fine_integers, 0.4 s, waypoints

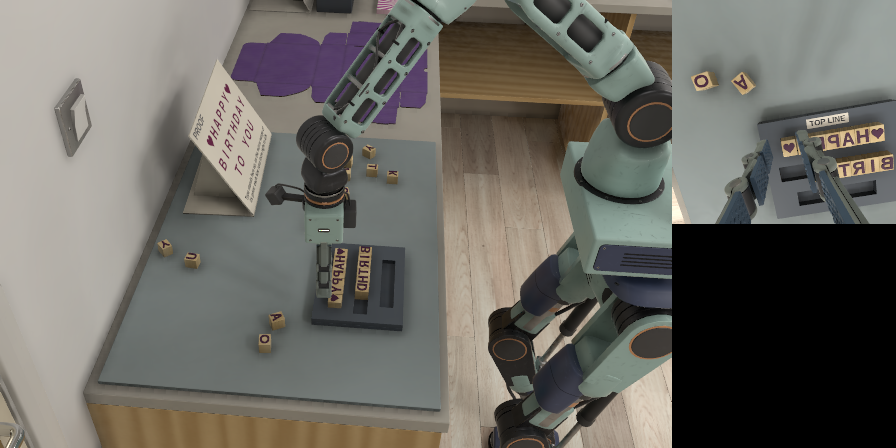R 526 154 892, 0 0 -100, 8 -100 0, 32. Base. Camera 437 1048 1793, 6 -75 -65, -100 -8 1
52576,15407,89161,31388,1270,72,3221,0,0,0

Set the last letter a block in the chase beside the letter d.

56041,16948,88590,28331,13563,16,3221,-15,23,0
